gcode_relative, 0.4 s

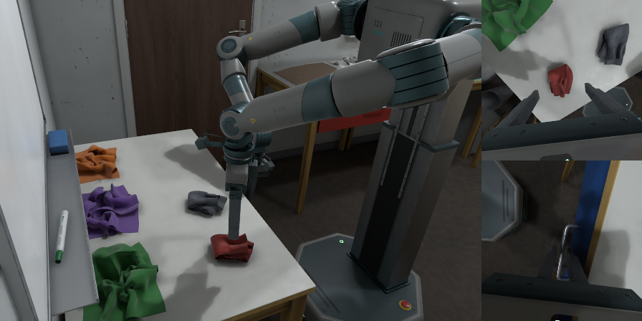R 510 -130 696, 17 0 -99, 99 0 17, 26. L 674 154 893, 0 0 -100, -46 -89 0, 118. Base. Camera 998 811 1469, -39 -78 -49, -90 42 5

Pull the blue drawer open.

T1 G91 G1 X-0.1 Y-0.1 Z-0.1 A0.5 B-0.4 C0.0 S19.6
